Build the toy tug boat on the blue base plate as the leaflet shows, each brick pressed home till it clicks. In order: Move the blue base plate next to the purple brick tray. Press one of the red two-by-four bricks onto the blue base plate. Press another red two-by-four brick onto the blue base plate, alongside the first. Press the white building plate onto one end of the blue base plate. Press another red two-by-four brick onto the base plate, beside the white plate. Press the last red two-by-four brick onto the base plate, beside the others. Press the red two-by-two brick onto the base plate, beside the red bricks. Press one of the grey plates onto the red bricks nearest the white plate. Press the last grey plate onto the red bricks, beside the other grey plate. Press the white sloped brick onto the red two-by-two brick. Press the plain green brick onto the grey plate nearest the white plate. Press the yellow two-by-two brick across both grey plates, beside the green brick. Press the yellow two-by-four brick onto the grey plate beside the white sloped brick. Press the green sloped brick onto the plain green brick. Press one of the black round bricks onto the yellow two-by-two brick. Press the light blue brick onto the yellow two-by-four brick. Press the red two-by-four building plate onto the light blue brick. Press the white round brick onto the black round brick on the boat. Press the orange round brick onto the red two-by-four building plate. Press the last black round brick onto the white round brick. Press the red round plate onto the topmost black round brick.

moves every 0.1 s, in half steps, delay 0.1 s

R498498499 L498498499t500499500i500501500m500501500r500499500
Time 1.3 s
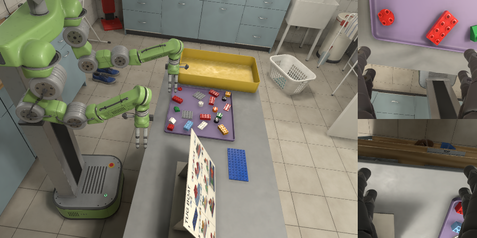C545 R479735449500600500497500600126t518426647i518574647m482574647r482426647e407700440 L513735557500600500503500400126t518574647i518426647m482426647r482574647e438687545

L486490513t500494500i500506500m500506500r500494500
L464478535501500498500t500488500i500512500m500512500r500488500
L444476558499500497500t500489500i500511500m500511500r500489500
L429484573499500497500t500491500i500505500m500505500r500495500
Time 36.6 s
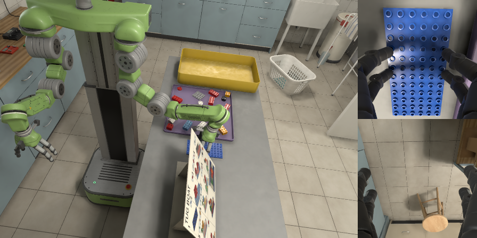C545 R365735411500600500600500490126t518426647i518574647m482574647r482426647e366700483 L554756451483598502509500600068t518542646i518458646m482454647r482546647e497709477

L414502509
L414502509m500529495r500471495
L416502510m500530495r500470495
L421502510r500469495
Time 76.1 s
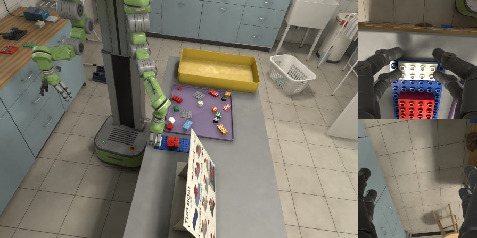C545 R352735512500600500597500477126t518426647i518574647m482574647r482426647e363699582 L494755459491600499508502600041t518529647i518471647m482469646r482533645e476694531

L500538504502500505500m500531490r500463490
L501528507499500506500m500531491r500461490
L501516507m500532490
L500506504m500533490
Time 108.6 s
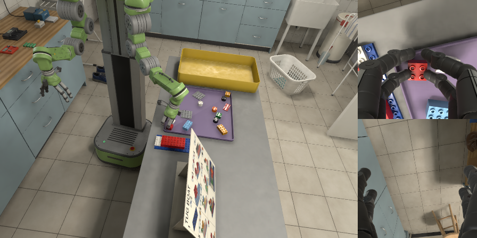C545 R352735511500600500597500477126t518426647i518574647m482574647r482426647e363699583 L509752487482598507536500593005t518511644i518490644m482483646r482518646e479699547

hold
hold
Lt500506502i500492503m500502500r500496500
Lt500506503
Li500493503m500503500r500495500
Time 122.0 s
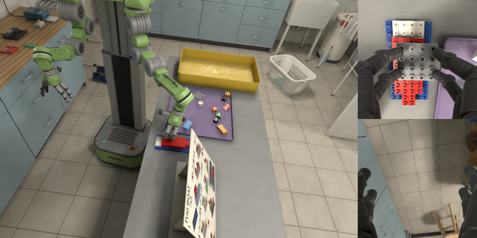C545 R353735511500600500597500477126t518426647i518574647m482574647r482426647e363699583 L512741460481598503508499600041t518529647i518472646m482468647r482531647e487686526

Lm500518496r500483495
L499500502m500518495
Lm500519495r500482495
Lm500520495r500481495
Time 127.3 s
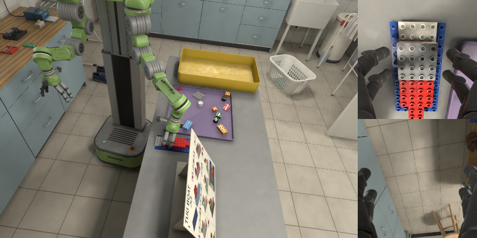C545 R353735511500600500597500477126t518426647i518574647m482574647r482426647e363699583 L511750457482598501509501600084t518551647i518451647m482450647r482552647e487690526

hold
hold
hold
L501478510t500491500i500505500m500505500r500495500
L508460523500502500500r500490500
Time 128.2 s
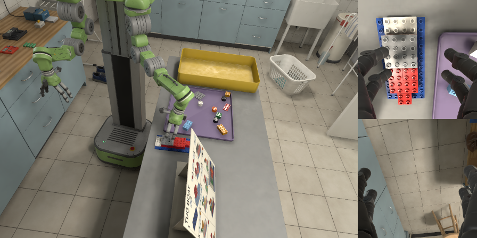C545 R353735511500600500597500477126t518426647i518574647m482574647r482426647e363699583 L515743468482598502514501599077t518545647i518453646m482453646r482547647e487689532

L540504596502516501500t500498500r500498500
L541504594502516501500t500499500i500504500m500504500r500496500
L541504594502516501500t500493500i500513499m500513499r500487499
L540504596502518501500t500499500i500502500m500502500r500498500
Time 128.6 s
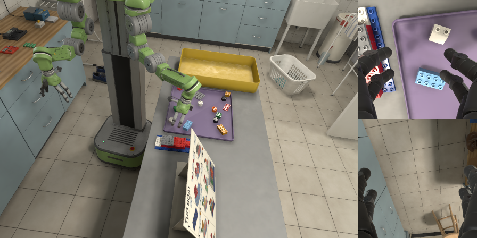C545 R353735511500600500597500477126t518426647i518574647m482574647r482426647e363699583 L525743488482598503526501597072t518545647i518457646m482457646r482543647e487692544

L541504599502518501500i500496500m500496500r500504500
Re500498500 L542504597503516499500e501516535
L542504597503516499500i500496500r500504500
L543504595502516501500
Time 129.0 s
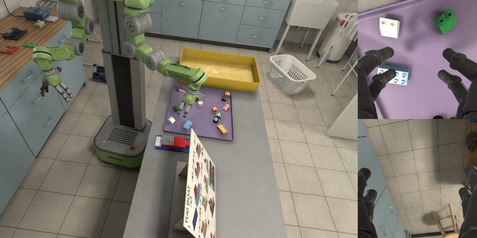C545 R353735511500600500597500477126t518426647i518574647m482574647r482426647e363699583 L534744508482598506537501593070t518543647i518458646m482458646r482542647e486694554

L543504595502516501500
L540504596503516499500
L540502596501516498500
L540504596501518498500
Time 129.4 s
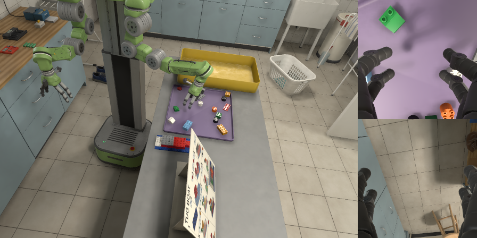C545 R353735511500600500597500477126t518426647i518574647m482574647r482426647e363699583 L543745529483598508548501588071t518544647i518457646m482457646r482543647e487696560

L542504597503516499500
L543502595503516499500
L539506586503516499500
L533510576501514498500e515506518
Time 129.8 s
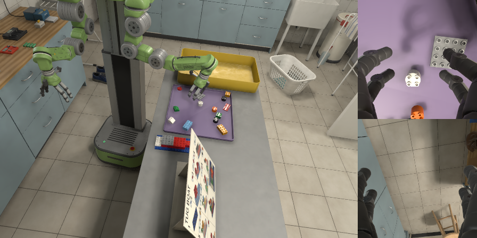C545 R353735511500600500597500477126t518426647i518574647m482574647r482426647e363699583 L553746549484598511559501581071t518544647i518457646m482457646r482543647e491698565

L522514551501508498500
L510514526501504498500
L501510510
hold
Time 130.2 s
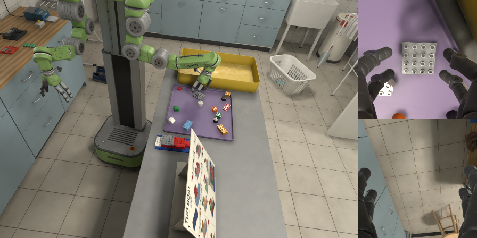C545 R353735511500600500597500477126t518426647i518574647m482574647r482426647e363699583 L558749561485598512564501577071t518544647i518457646m482457646r482543647e493700568

hold
hold
L500520500t500497500i500503500m500503500r500497500e500506500
L500540500t500492500i500509500m500509500r500492500e498512499
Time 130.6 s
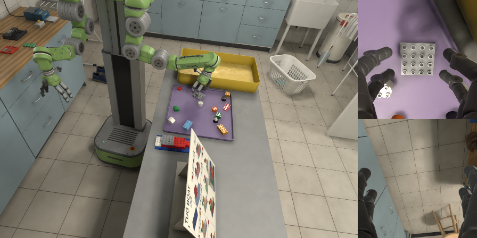C545 R353735511500600500597500477126t518426647i518574647m482574647r482426647e363699583 L558749561485598512564500577071t518544647i518457646m482457646r482543647e493701568

L500534500t500488500i500512500m500512500r500488500
L500514500t500488500i500512500m500512500r500488500
L499502502t500496499i500506499m500506499r500493499
Lt500494498i500510498m500511498r500489498
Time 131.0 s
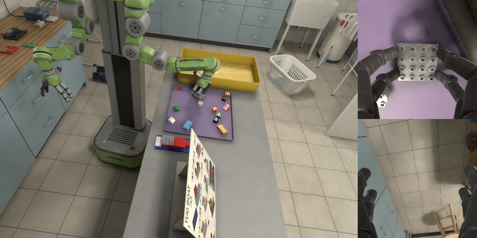C545 R353735511500600500597500477126t518426647i518574647m482574647r482426647e363699583 L559755561485598512564500577049t518532647i518467646m482466646r482534647e493703568

Lt500493499i500510498m500513498r500487498
Lt500492499i500510499m500514498r500487498
Li500507499m500515497r500486497
Lt500504501i500493502m500504500r500497500
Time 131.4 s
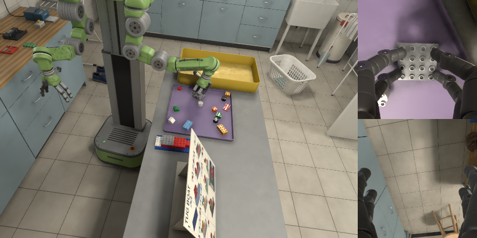C545 R353735511500600500597500477126t518426647i518574647m482574647r482426647e363699583 L559755561486598512564500577030t518524645i518478645m482468646r482532646e493703568

Lm500505500r500496500
Lr500495500
Lm500506500
Lm500507500r500494500
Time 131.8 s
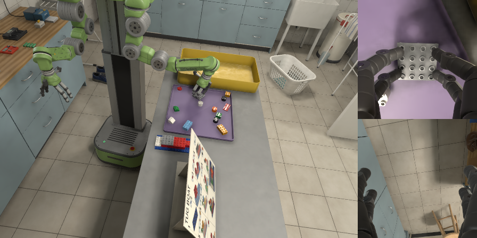C545 R353735511500600500597500477126t518426647i518574647m482574647r482426647e363699583 L559755561486598512564500577039t518528646i518472646m482468647r482532647e493703568

L497500501
L496484495m500508499r500493499
L492464482500498500500m500508498r500492499
L484458454500492500500m500509498r500491498
L475464426502486501500
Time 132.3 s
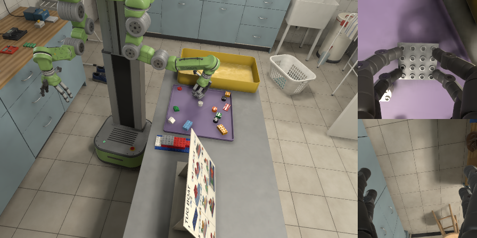C545 R353735511500600500597500477126t518426647i518574647m482574647r482426647e363699583 L558751559486598512564500577040t518528646i518472646m482469648r482532648e492701568

L470472410500484500500m500510498r500490498
L469480404499484502500r500489497
L469486404499482502500m500511497e501480470
L469486404499482502500r500488497e502488469
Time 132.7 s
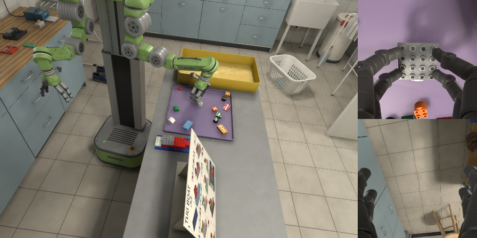C545 R353735511500600500597500477126t518426647i518574647m482574647r482426647e363699583 L552746540484598511555499584041t518528646i518471646m482469647r482532647e491693562

L468488406499484502500m500512497r500487497
L470486407497484501500
L471486405498482499500m500513497r500486497
L469486404498482499500
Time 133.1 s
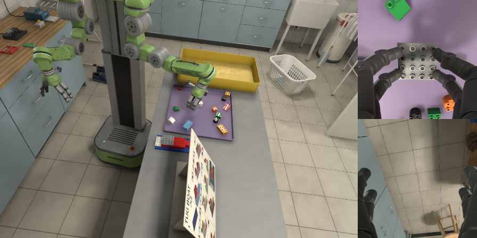C545 R353735511500600500597500477126t518426647i518574647m482574647r482426647e363699583 L545743519483598509544499590041t518528646i518471646m482469647r482532647e492689555

L469486404497484501500m500514496r500485496
L471486405497484501500m500515496r500484496e510490453
L471486405498484499500e510496450
L470484407498484499500m500516496r500483496e509492448
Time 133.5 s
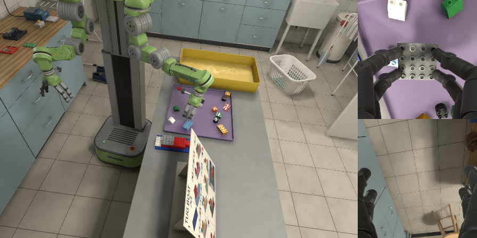C545 R353735511500600500597500477126t518426647i518574647m482574647r482426647e363699583 L539741497481598507532499595041t518528646i518471646m482468647r482532647e494685545

L470484407497482501500r500482495e510488446
Re501498498 L471486405497482501500m500517495e509492443
L471486405498484499500r500481495e508490440
L471490408498484499500m500518495
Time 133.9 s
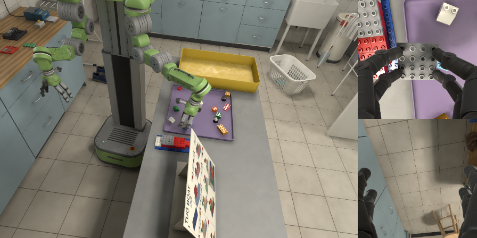C545 R353735511500600500597500477126t518426647i518574647m482574647r482426647e363699583 L532738476480598505519499598041t518528646i518471646m482468647r482532647e496683533

L475508419498486499500r500480494
L480524434497488498500m500519494
L488530464m500520494r500479494
L497524489m500521494r500479494
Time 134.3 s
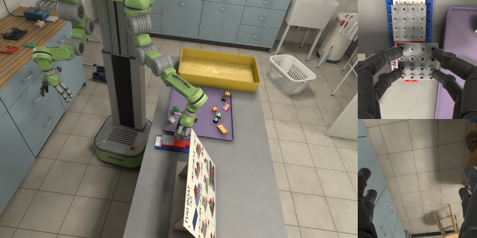C545 R353735511500600500597500477126t518426647i518574647m482574647r482426647e363699583 L527740458480598504509498600041t518528646i518471646m482468647r482532647e497681520

L501512503r500478494
L500502504m500522493
Lr500477493
Lm500523493
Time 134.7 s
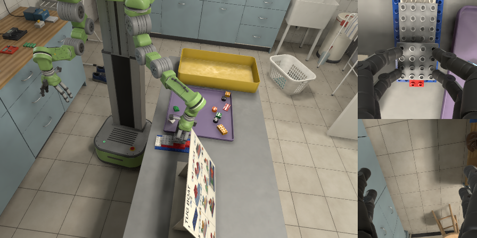C545 R353735511500600500597500477126t518426647i518574647m482574647r482426647e363699583 L526743456481598502508499600041t518528646i518471646m482468647r482532647e496683520

L501500503m500524493r500476493
L503510504499498497500r500475493
L503518502498496492500m500525492
L501520503m500526492r500474492
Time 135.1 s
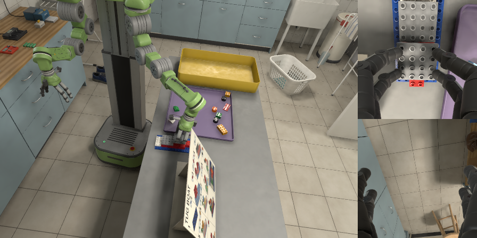C545 R353735511500600500597500477126t518426647i518574647m482574647r482426647e363699583 L527744456482598502508500600041t518528646i518471646m482468647r482532647e496684520

L498516503
L498510503m500527492r500473492
L496506503r500473491
Lm500528491r500472491
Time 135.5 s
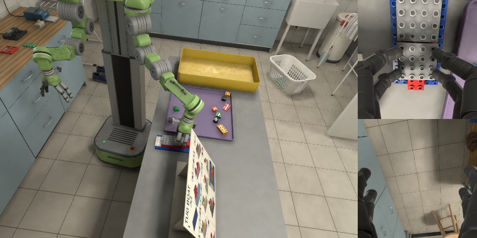C545 R353735511500600500597500477126t518426647i518574647m482574647r482426647e363699583 L527748456484599501507500600041t518528646i518471646m482468647r482532647e495687521

L496502503
Lm500529491r500471491
Lr500471490
Lm500530490r500470490
Lm500531490
Lr500469489
Lm500532489
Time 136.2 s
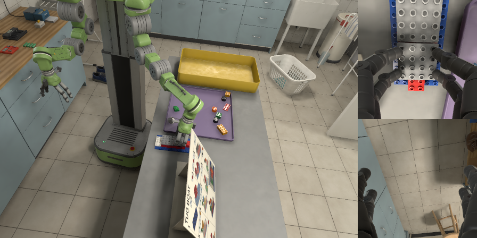C545 R353735511500600500597500477126t518426647i518574647m482574647r482426647e363699583 L527749456485599501507500600041t518528646i518471646m482468647r482532647e495687521

L496500503499502502500r500468489
Lm500533489
L496502503r500467488
L496502503500500500500m500534488
Lr500466488
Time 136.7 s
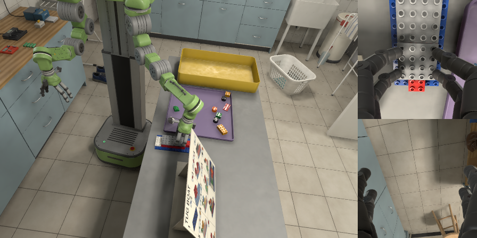C545 R353735511500600500597500477126t518426647i518574647m482574647r482426647e363699583 L527749456484599501508500600041t518528646i518471646m482468647r482532647e495687521

Lm500535487r500466487
Lr500465487
L499504502m500536487
L498514503r500464486
L498526503m500537486
L498534503r500463486
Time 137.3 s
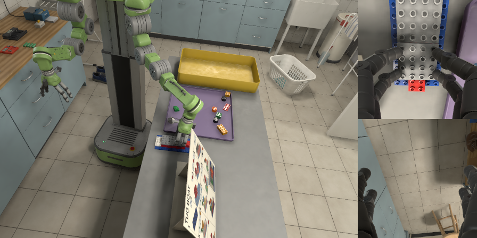C545 R352735511500600500597500477126t518426647i518574647m482574647r482426647e363699583 L527749456485599501508501600041t518528646i518471646m482468647r482532647e495687521

L496540503m500538486
L496546503t500498500i500504500m500517496r500483496
L498552503t500494499i500509498m500513497r500486497
L498552503500500504500t500490498i500515497m500516496r500482496
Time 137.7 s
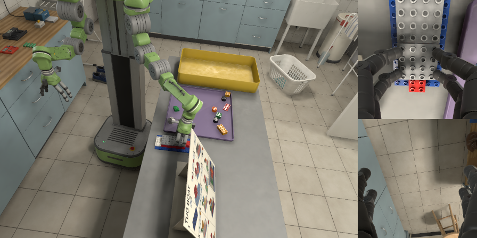C545 R352735512500600500597500477126t518426647i518574647m482574647r482426647e363699582 L527750456486599500508501600041t518528646i518471646m482469647r482533646e495688520

Lt500488497i500518495m500519495r500479496
L498550503504500505500t500486496i500520494m500522494r500476495
L498550503510500503500i500521494m500523494r500475495
L498552503506500497500t500485496i500522494
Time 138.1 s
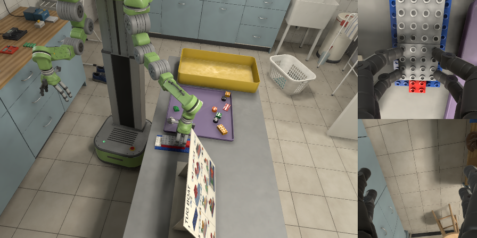C545 R352735512500600500597500477126t518426647i518574647m482574647r482426647e363699582 L526750456487599499507502600040t519527646i518472646m482469646r482533645e495688520

L496552507500500491500i500522493m500523494r500474494
L496552507498500483500t500483495i500523493m500524494r500472494
L494554506500500479500i500524493m500526493r500472493
L497554505499500486500t500483496i500525493m500526492r500471492
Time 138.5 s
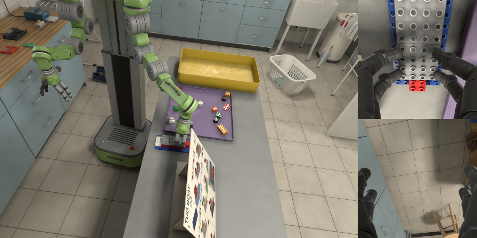C545 R352735512500600500597500477126t518426647i518574647m482574647r482426647e363699582 L526750456495600499508501600040t519528645i518472645m482469646r482533646e492691522

L499556506498500495500
L500556504504500497500
L499556502510500499500
L501554503507500508500
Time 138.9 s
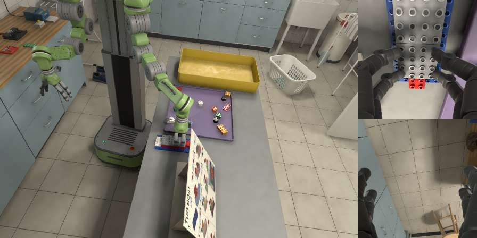C545 R352735512500600500597500477126t518426647i518574647m482574647r482426647e363699582 L526750456501600498507502600040t519527644i518471645m482473646r482532647e490693523

L503552504504500518500t500484497i500524494m500521493r500473492
L502546505503500523500
L502538505504500521500
L500530504503500515500t500485496i500522494m500519496r500475494
